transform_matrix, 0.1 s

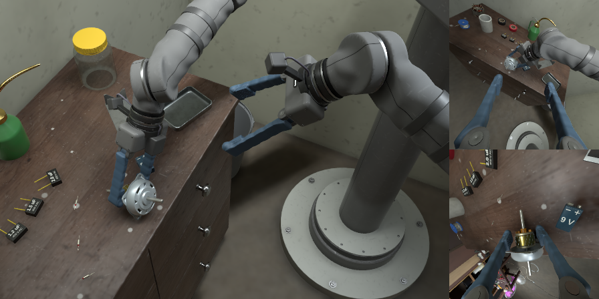R 762 17 33, 40 24 -89, -78 -43 -46, 56. L 566 97 252, 57 -45 -69, -50 -85 14, 99. Camera 826 583 884, -27 -55 -79, -91 41 2
right matrix: 0.488 -0.777 0.396 0.762 -0.872 -0.426 0.241 0.017 -0.018 -0.463 -0.886 0.033; gripper: 0.056
left matrix: 0.649 -0.502 0.571 0.566 -0.264 -0.854 -0.449 0.097 0.713 0.140 -0.687 0.252; gripper: 0.099

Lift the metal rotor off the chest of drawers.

right matrix: 0.488 -0.778 0.394 0.762 -0.872 -0.425 0.241 0.017 -0.020 -0.462 -0.887 0.033; gripper: 0.016
left matrix: 0.650 -0.502 0.571 0.566 -0.264 -0.853 -0.449 0.097 0.713 0.141 -0.687 0.252
